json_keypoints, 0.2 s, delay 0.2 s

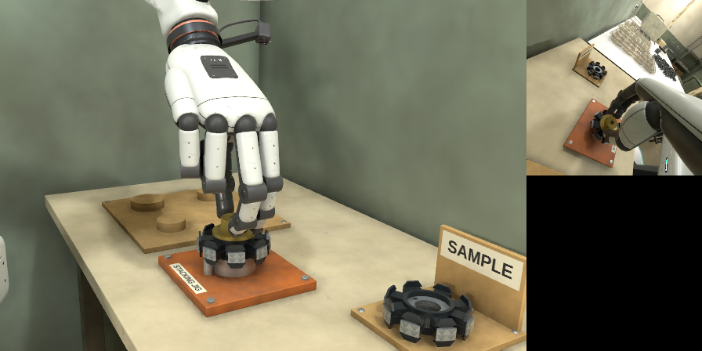R 438 195 85, -1 0 -100, 33 -95 -1, 36, tips 21 38 176, 34 95 178, 9 95 178, -14 57 93, -30 56 81. Camera 374 -414 290, 15 95 -26, 99 -15 2
{"arm": {"points": [439.7, 194.6, 204.9, 428.9, 221.1, 85.0, 447.1, 168.4, 84.7], "thumb": [21.0, 37.9, 176.5], "index": [33.8, 94.7, 178.1], "middle": [9.0, 95.4, 178.3], "ring": [-13.7, 56.8, 93.2], "little": [-30.2, 56.0, 81.4]}}

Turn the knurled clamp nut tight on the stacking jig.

{"arm": {"points": [436.5, 194.7, 205.3, 413.2, 204.3, 85.3, 458.9, 184.4, 85.2], "thumb": [21.0, 41.9, 176.5], "index": [33.8, 90.7, 178.1], "middle": [8.9, 90.4, 178.3], "ring": [-13.7, 56.8, 93.5], "little": [-29.6, 55.0, 85.0]}}
